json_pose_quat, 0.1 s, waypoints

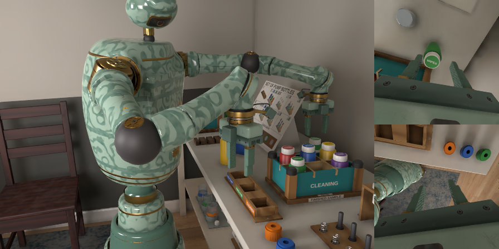R 430 -218 994, 0 0 -100, 79 -61 0, 52. L 625 328 939, 0 0 -100, 82 57 0, 64. Base. Camera 573 -979 1325, -33 90 -27, 94 34 -4
{"right": {"position": [0.430, -0.218, 0.994], "rotation": [0.002, 0.898, 0.441, -0.001], "gripper": 0.052}, "left": {"position": [0.625, 0.328, 0.939], "rotation": [0.003, -0.465, -0.885, -0.001], "gripper": 0.064}, "base": [0.000, 0.000, 0.000]}

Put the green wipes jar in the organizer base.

{"right": {"position": [0.429, -0.217, 0.993], "rotation": [0.003, 0.898, 0.440, 0.001]}, "left": {"position": [0.625, 0.326, 0.941]}, "base": [0.000, -0.001, 0.000]}
